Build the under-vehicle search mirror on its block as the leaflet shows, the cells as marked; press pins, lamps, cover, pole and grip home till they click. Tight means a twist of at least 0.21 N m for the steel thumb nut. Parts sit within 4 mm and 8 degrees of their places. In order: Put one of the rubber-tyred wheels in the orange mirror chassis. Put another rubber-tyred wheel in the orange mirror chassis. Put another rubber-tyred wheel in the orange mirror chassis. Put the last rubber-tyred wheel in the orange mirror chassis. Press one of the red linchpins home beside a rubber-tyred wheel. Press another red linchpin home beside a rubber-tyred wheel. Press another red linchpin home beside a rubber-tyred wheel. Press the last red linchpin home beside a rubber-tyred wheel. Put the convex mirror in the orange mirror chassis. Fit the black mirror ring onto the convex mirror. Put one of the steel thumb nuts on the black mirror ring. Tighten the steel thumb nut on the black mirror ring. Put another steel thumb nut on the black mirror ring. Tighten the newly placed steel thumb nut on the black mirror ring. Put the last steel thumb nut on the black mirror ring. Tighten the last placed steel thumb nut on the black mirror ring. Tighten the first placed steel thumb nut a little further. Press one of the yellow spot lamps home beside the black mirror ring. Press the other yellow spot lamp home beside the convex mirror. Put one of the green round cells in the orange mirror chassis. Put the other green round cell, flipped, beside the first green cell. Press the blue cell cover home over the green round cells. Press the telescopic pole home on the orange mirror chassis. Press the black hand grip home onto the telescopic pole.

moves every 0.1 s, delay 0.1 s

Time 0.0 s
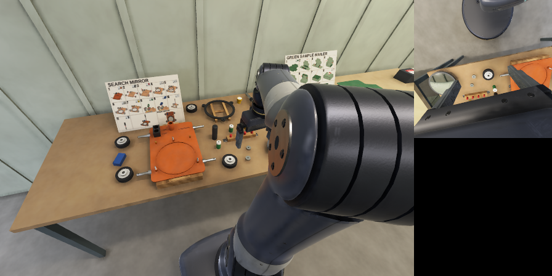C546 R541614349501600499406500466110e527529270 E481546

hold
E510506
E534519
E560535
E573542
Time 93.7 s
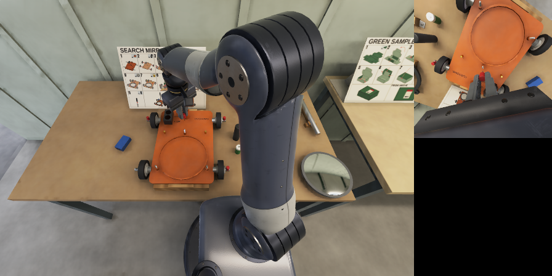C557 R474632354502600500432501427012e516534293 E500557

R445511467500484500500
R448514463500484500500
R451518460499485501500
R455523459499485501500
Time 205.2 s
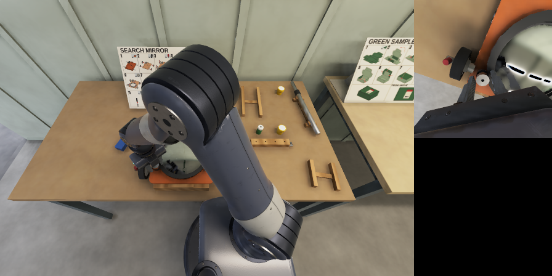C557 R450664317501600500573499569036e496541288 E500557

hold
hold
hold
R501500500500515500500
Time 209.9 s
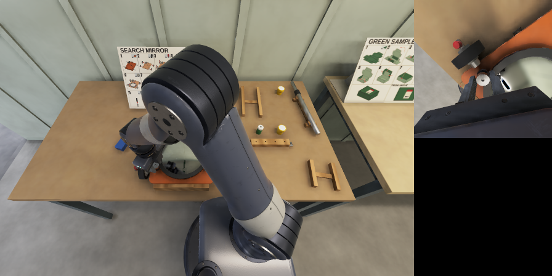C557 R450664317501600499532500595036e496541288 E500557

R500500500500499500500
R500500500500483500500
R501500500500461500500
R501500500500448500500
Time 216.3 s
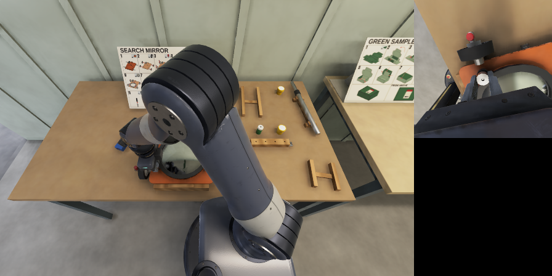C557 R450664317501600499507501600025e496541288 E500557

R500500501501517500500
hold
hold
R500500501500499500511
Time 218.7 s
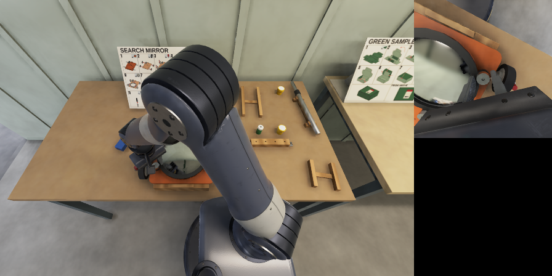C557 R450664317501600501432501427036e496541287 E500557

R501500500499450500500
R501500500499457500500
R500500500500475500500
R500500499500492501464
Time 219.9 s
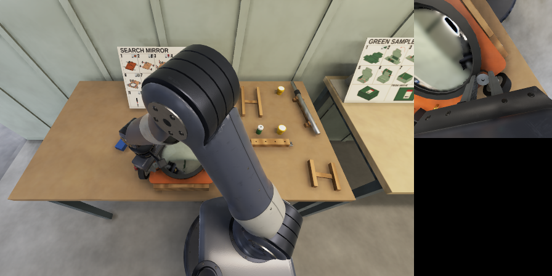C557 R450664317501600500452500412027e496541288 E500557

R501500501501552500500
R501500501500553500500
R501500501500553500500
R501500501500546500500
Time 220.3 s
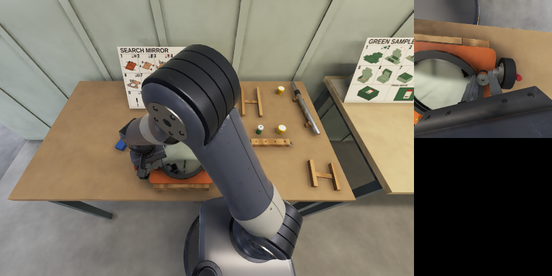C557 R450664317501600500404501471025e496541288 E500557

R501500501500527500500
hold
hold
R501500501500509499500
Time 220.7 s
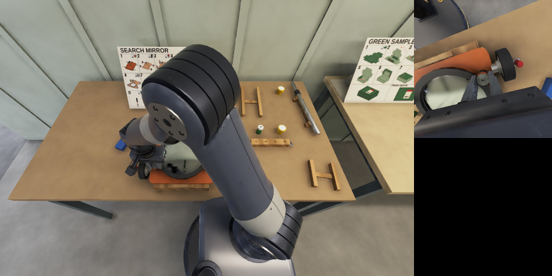C557 R450664317501600500400501503025e496541288 E500557

R501500501500516499500
R501500501500519500500
R501500501501519500500
R501500501501519499500
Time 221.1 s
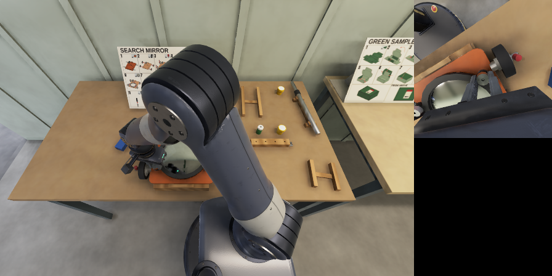C557 R450664317501600500403501524025e496541288 E500557

R501500501500518500500
R501500501500514500500
R501500501500510500500
R501500501500508500500
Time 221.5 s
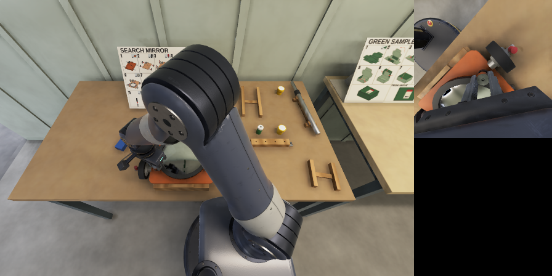C557 R450664317501600500410501544025e496541288 E500557

R501500501500507500500
R501500501500507499500
R501500501500507499500
R501500501500507500500
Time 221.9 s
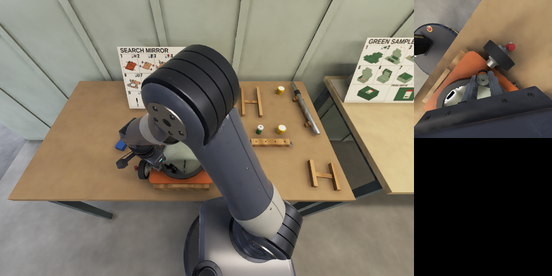C557 R450664317501600500414501552025e496541288 E500557

R501500501500507500500
R501500500500499500500
R501500500500497500500
hold
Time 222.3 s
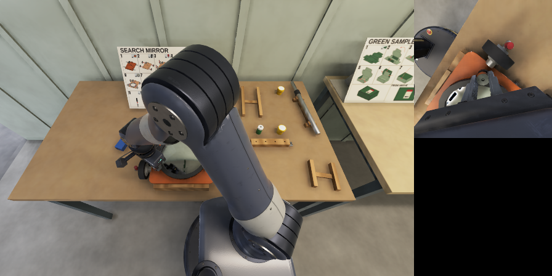C557 R450664317501600500416501554025e496541288 E500557

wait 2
R500500500500507500500
R500500500500513500500
R500500500500517500500
R500500500500516500500
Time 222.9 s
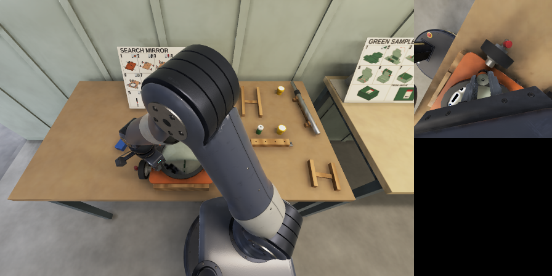C557 R450664317501600500421501561025e496541288 E500557

R500500500501510500500
hold
R500500500500502500500
hold
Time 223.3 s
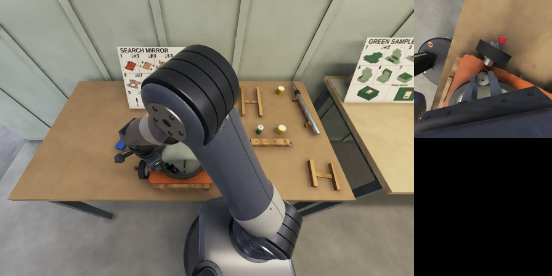C557 R450664317501600500430501572025e496541287 E500557

hold
R500500500500501500511
hold
hold
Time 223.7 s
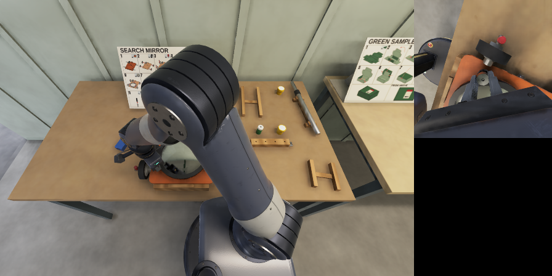C557 R450664317501600500431501572026e496541287 E500557

hold
hold
hold
R504487500500496500500
R509475500500491500500
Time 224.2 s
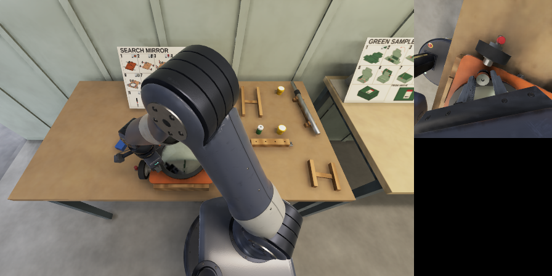C557 R450663317501600500431501572036e496541287 E500557

R519477500500481501500
R528487500499471500500
R531493500500467500500
R532495500500466500500
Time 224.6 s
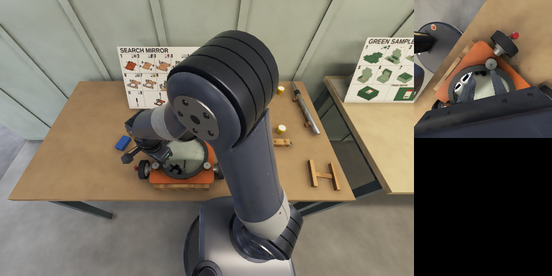C557 R459655317501600500411501545036e505535284 E500557

R532497500500466500500
R532498500500466500500
R532499500500466499500
R532500500500466499503
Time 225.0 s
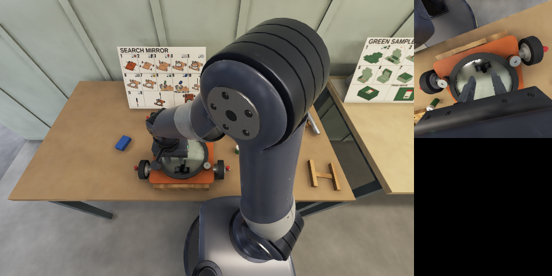C557 R473653317500600500400500495036e514531281 E500557

R532500500500466500500
R532501500500466500500
R532502500500466499500
R532503499500466499500
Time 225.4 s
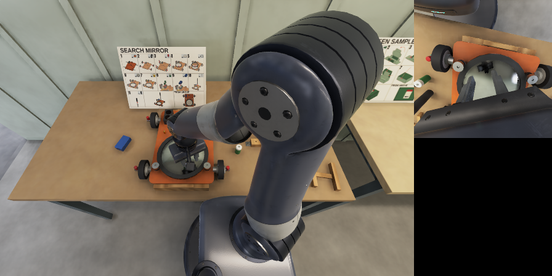C557 R486653317501600500415500447039e521529279 E500557

R529504499500469500500
R525506500500472500500
R519508500500479500500
R514508500500486500500
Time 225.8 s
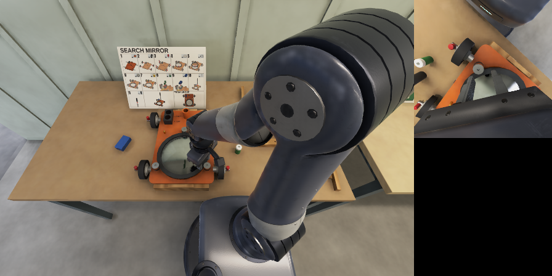C557 R498655317500600500447500415039e526528277 E500557

R508505500500492499500
hold
R500501500
hold
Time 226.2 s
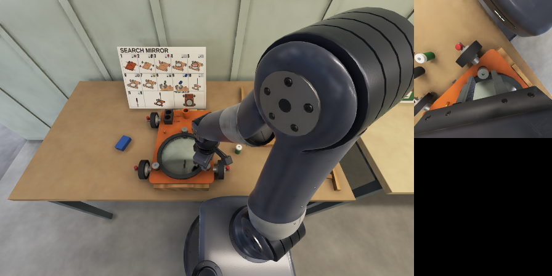C557 R501657317501600499455500411039e527528279 E500557

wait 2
R500507500
R500514500
R500516500
R501513499
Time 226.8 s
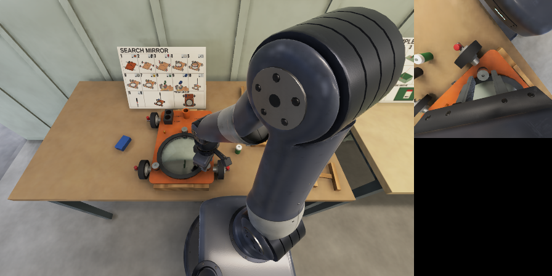C557 R501660317501600499455500411039e525529281 E500557

R501508499
R500503500500500501500
R500500500
R501500500500500500461
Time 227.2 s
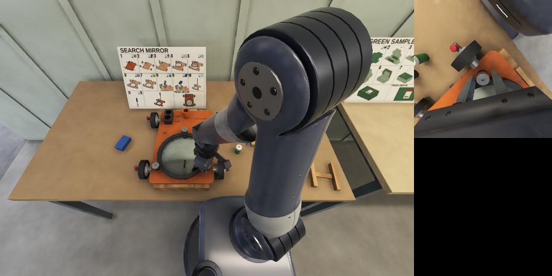C557 R501664317501600499455500411039e523530285 E500557

hold
hold
R500500500
hold
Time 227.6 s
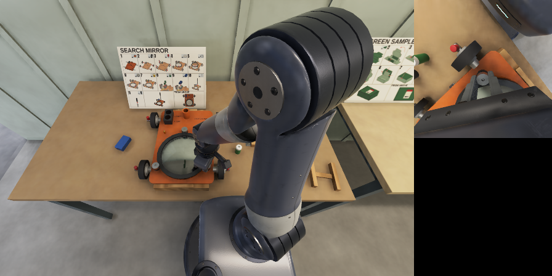C557 R501664317501600499455500411025e523530285 E500557

hold
R500500500500522500500
R500500500500544500500
R500500500500551500500
R500500500500551500500
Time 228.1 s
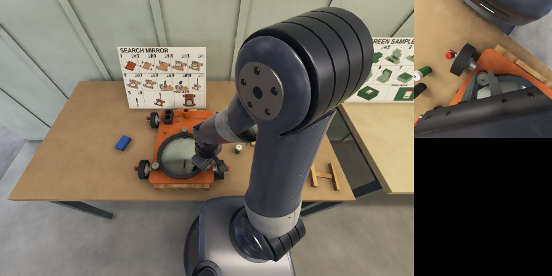C557 R501664317501600499429500429025e523530285 E500557

R500500500500551500500
R500500500500551500500
R500500500500552499500
R500500500500548499500
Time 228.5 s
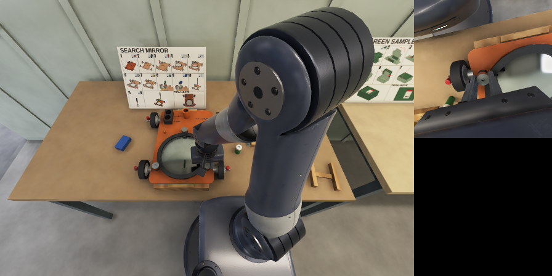C557 R501664317500600499400500498025e523530285 E500557

R500500500500530500500
hold
R500500500500502500500
hold
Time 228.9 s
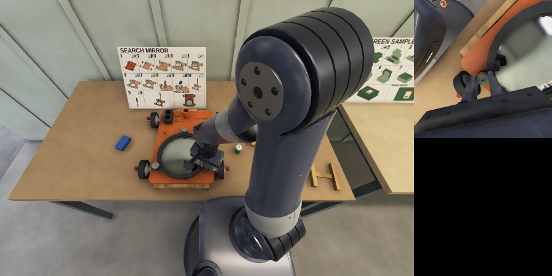C557 R501664317500600499410500543025e523530285 E500557

hold
R500500500500507500500
R500500500500515500500
R500500500500518499500
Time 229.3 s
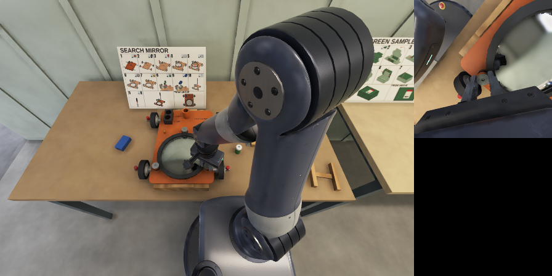C557 R501664317500600499413500549025e523530285 E500557

R501500500500518499500
R501500500500518500500
R501500500500518500500
R500500500500518500500
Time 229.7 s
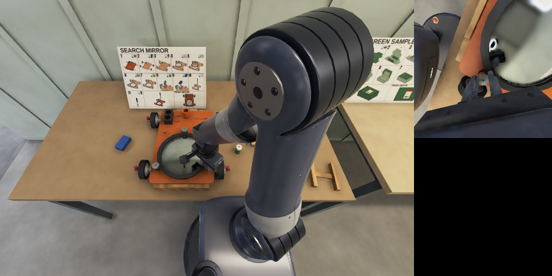C557 R501664317500600500429501571025e523530285 E500557

R500500500500518500500
R500500500500514500500
R501500500500509500500
R501500500500507500500
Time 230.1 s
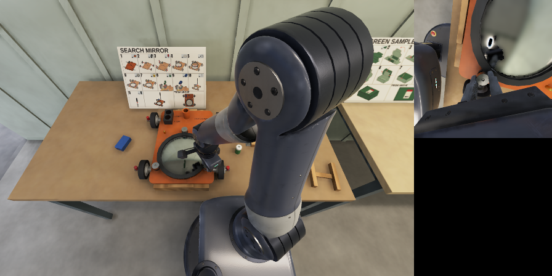C557 R501664317500600500446501584025e523530285 E500557

R501500500500507500500
R501500500500506500500
R501500500500506500500
R501500500500507500500
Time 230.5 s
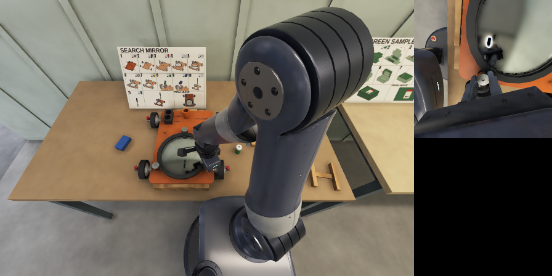C557 R501664317500600500454501589025e523530285 E500557

R501500500500507500500
R500500500500499500500
hold
hold
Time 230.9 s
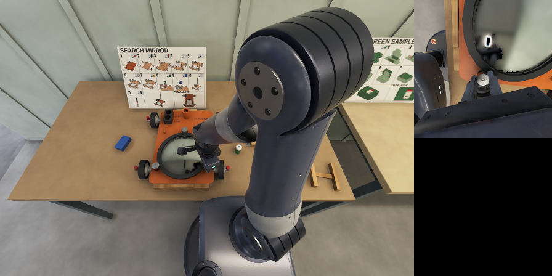C557 R501664317500600500457501590025e523530285 E500557

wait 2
R501500500500506500500
R501500500500513500500
R501500500500517500500
R501500500500516499500
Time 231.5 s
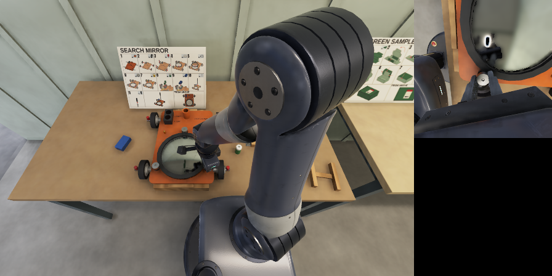C557 R501664317500600500464500593025e523530285 E500557

R501500500500511499500
hold
hold
R501500500500501500511
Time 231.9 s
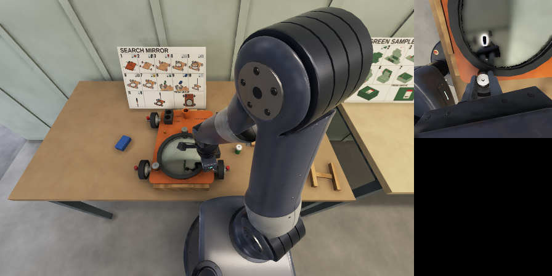C557 R501664317501600500479501598025e523530285 E500557

hold
hold
hold
hold
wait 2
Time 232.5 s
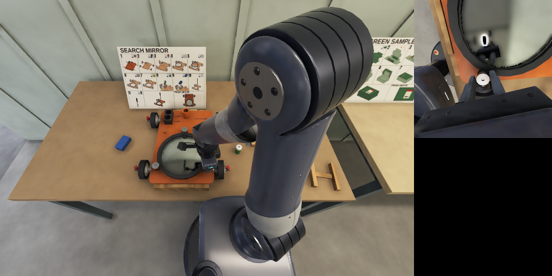C557 R501664317501600500479501598036e523530285 E500557

R500501500
hold
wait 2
R505485502500498500500
R513472507500496500504
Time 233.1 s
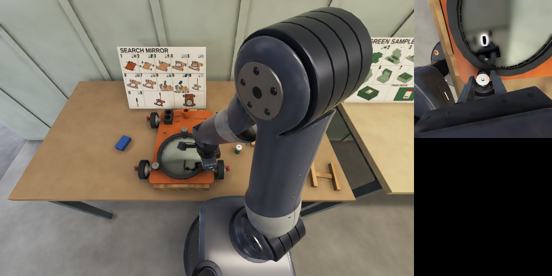C557 R501663317501600499479501598036e523530285 E500557

R530475518500491500500
R547486529500487500504
R556494534500485500500
R559499535500484500503
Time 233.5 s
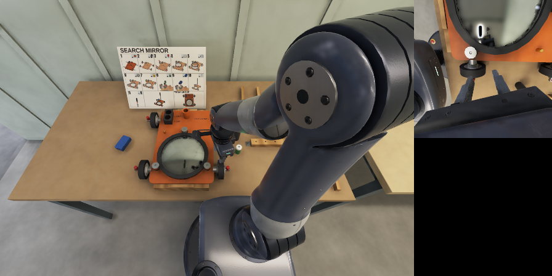C557 R516654326500600500465500594044e532527278 E500557

R558502534500485499500
R559503535500485499503
R559504536500484499500
R558506535500484499504
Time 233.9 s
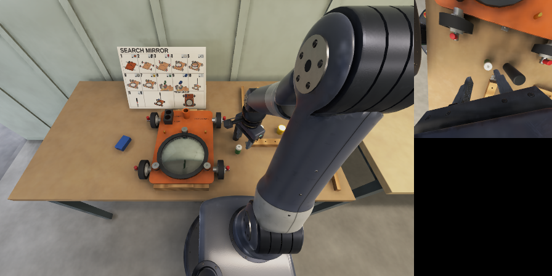C557 R541654342499600499444501583050e539529287 E500557

R558507535500484499500
R558508535500484499503
R558510535501485499500
R557512534501485499500
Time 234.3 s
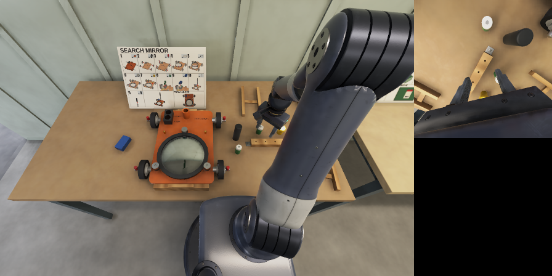C557 R565657357500600498426501568057e549535300 E500557

R553514532500486499500
R547516528500487499503
R535517521500490500500
R522516514501494500500
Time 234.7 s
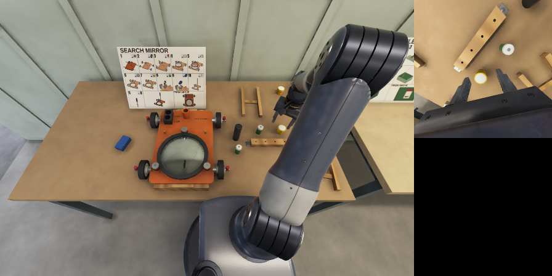C557 R586662370500600498414501552060e561545312 E500557

R510510507
R503504502
hold
hold
hold
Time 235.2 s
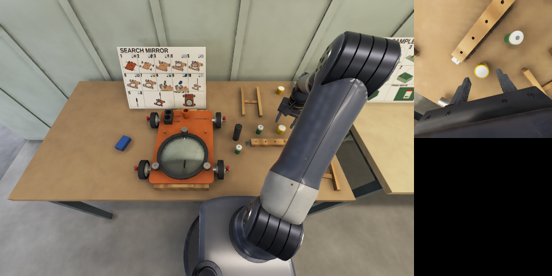C557 R590666372500600499413500549060e565550316 E500557

hold
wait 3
R500515498
R500528496500499499500
R500531497
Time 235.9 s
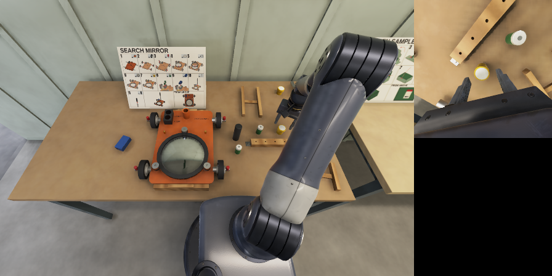C557 R590670372500600499413501549060e565550317 E500557

R500525499500500500500
R500515500
R500505500
hold
